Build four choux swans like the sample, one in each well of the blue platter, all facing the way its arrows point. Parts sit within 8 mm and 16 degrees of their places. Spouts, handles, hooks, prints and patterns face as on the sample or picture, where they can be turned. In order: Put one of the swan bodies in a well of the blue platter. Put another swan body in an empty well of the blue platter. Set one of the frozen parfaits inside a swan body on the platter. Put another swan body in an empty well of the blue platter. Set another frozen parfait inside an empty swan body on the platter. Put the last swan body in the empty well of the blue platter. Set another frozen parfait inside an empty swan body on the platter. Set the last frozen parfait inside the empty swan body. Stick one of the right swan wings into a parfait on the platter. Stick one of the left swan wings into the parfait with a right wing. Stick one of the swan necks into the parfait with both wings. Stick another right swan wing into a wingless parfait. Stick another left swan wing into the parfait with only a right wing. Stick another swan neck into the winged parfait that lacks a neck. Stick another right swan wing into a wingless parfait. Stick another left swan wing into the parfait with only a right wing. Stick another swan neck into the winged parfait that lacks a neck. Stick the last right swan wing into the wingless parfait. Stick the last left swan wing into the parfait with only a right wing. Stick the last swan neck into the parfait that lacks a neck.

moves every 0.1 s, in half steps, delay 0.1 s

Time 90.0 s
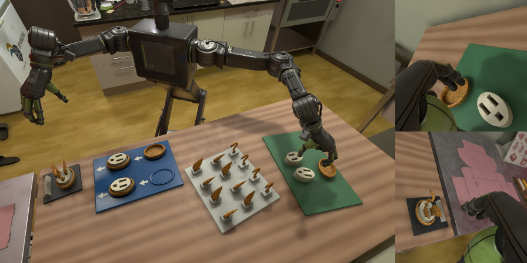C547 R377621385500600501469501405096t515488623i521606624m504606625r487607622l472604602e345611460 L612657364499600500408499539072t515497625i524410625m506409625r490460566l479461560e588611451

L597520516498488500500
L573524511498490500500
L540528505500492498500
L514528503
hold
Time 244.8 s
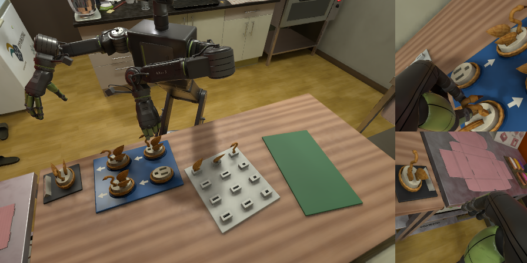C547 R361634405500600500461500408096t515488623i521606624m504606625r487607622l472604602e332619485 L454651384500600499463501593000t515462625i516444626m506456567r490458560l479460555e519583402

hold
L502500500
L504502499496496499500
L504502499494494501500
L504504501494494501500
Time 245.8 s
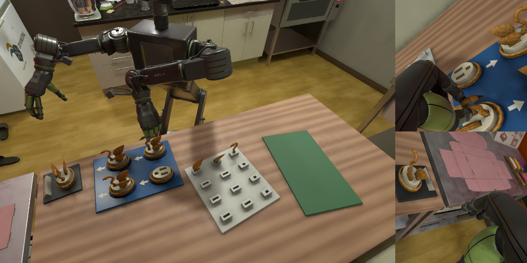C547 R361634405500600500461500408096t515488623i521606624m504606625r487607622l472604602e332619485 L454653384500600495460505591000t515462625i516444626m506456567r490458560l479460555e517584402

L502504502
L504504503
L504504503
L502496500
hold
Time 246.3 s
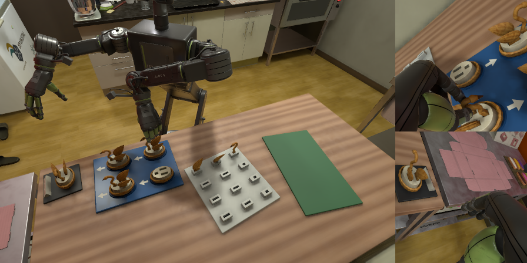C547 R361634405500600500461500408096t515488623i521606624m504606625r487607622l472604602e332619485 L454655384500600495460505591000t515462625i516444626m506456567r490458560l479460555e516585401

hold
hold
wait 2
L504498503
hold
hold
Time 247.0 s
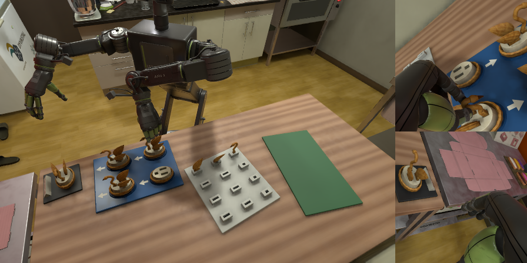C547 R361634405500600500461500408096t515488623i521606624m504606625r487607622l472604602e332619485 L454654384500600495460505591000t515462625i516444626m506456567r490458560l479460555e516584401

hold
L502500500
Lt501495499i500505499
Lt500498500i500502500
Lt500501500i500499500
L504496503t500503500i500497500
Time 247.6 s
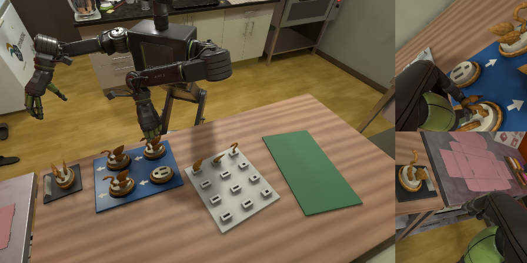C547 R361634405500600500461500408096t515488623i521606624m504606625r487607622l472604602e332619485 L454655384500600495460505591000t515463625i516443627m506456567r490458560l479460555e516585401

Lt500505499i500495499
Lt500506499i499494499m500500502r500500502l500500502
Lt500504499i499496499
Lt500501500m500500502r500500502
L502498500m500500502r500500502l500500502
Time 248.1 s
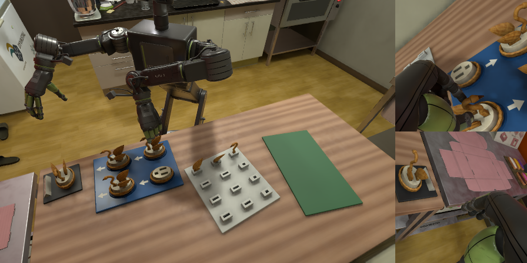C547 R361634405500600500461500408096t515488623i521606624m504606625r487607622l472604602e332619485 L455654384500600495460505591008t515469624i515437625m507456570r490458563l478460557e517584401

Li500501500m500500502r500500502
L502494500500498500500m500500502
L500482498502488500500m500500502r500501501l500501501
L496470497504478501500r500501501
L494468497506474501500m500500502
L494472497508476501500r500501501l501500501
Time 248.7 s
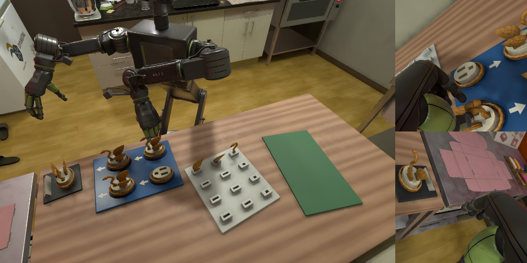C547 R361634405500600500461500408096t515488623i521606624m504606625r487607622l472604602e332619485 L454651384500600496452503588007t515469624i515438625m507456572r490459565l478461559e515583402

L498484498504486501500
L502494500m499501501
L502498502500500500500
hold
Lt500495500i500504500
hold
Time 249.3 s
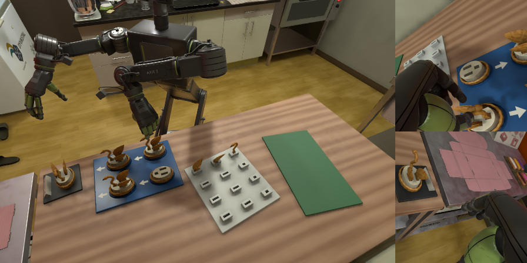C547 R361634405500600500461500408096t515488623i521606624m504606625r487607622l472604602e332619485 L453648383500600500442500582006t515469624i516438625m506457575r490460566l479461560e512583402

L502500502502498502500t500495500i500504500
Lt500495500i500504500
L504502501t500495500i501504500
L504504501t500495500i501504500
L502506500t500496500i501504500
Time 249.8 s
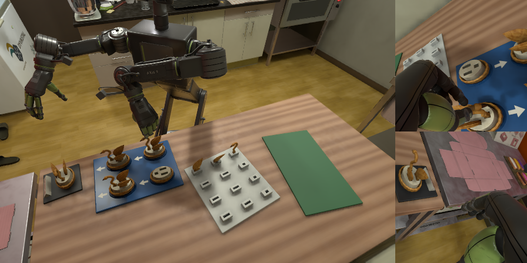C547 R361634405500600500461500408096t515488623i521606624m504606625r487607622l472604602e332619485 L453648383499600501441499581000t515461625i516444625m506457574r490460566l479461560e512583402

L502506502t500497499i500502499
L502508502t501491497i501508497m501500498r500500499l500500499
L504510501m501500497r500500497l500500497
L504510501m500500497
L504508501m500500497r500500497l500500497
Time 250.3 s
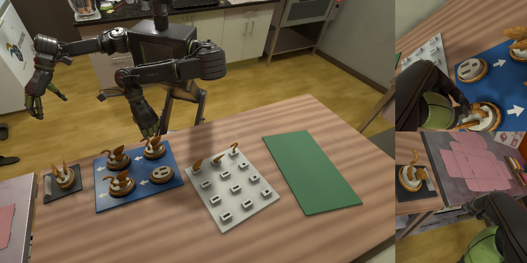C547 R361634405500600500461500408096t515488623i521606624m504606625r487607622l472604602e332619485 L453650383499600500441499581000t515457624i517447625m506457573r490460565l479461558e512584401

L502508500m500500497r500499498
L502508498r500499498
L502508498
L504508501
L504510503
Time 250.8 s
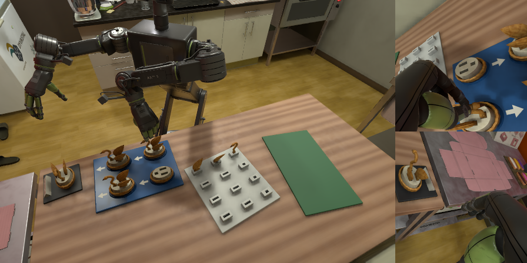C547 R361634405500600500461500408096t515488623i521606624m504606625r487607622l472604602e332619485 L453653383499600500441499581000t515457624i517447625m506457569r490459561l478460555e512586401

L504512503
L504512503
L504512503
hold
hold
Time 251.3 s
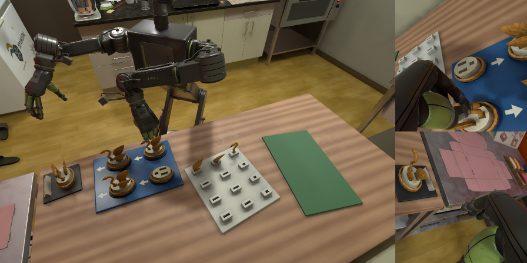C547 R361634405500600500461500408096t515488623i521606624m504606625r487607622l472604602e332619485 L453654383499600500441499581000t515457624i517447625m506457569r490459561l478461555e512586401

hold
L506484501500500498500t501495498i501505498r500500501e499484506
L513464498t501502500i500499500m500500502r500500502l501500502
L541458487498502498500t500510500i499492500m500500505l500500504
L575464477496504497500t500512500i498490500m500500505r500500502
L597478469494504497500m500500502r500500502l500500502
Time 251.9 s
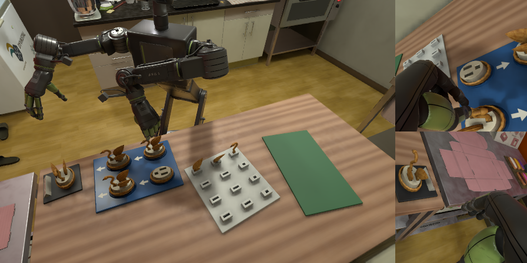C547 R361635405500600500461500408096t515488623i521606624m504606625r487607622l472604602e332619485 L456648381501600500442500581000t515460624i517444625m506457571r490459563l479461557e516583402

L604492466494506497500m500500501r500500502
L604502466495506495500r500500502e593506525
L602508466493506495500
L600516468493506495500
L595528469495506495500
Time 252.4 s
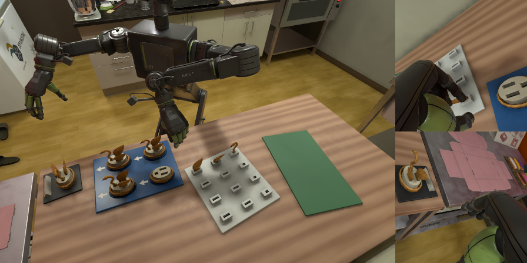C547 R361634405500600500461500408096t515488623i521606624m504606625r487607622l472604602e332620485 L483647371504600495446506584008t515470624i515436625m507457574r490459566l479461559e542584408

L582540474494504497500
L562548481494504497500e547528521
L534544490494504497500
L513534498496502497500
L502518502
